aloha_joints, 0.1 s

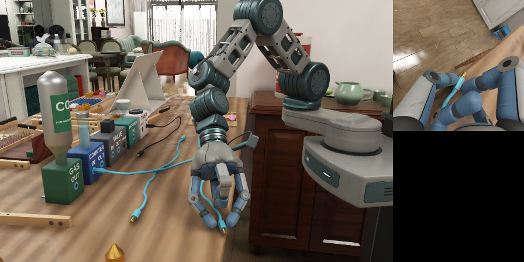R joints 58 -82 40 106 -40 8 42, 475 241 18, 2 70 -71, 100 -4 -2, 18, tips 0 -14 158, 21 0 125, 0 22 159, 23 0 99. Torso joints 519. Base. Camera 616 820 380, -14 -95 -29, -99 15 0
[1.010, -1.437, 0.701, 1.848, -0.691, 0.148, 0.737, 0.11, 0.000, -0.014, 0.158, 0.021, 0.000, 0.125, 0.000, 0.022, 0.159, 0.023, 0.000, 0.099, 0.519, 0.000, 0.000, 0.000]

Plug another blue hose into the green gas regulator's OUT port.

[1.009, -1.437, 0.703, 1.847, -0.691, 0.148, 0.737, 0.08, 0.000, -0.014, 0.157, 0.021, 0.000, 0.125, 0.000, 0.017, 0.159, 0.024, 0.000, 0.098, 0.519, 0.000, 0.000, -0.001]
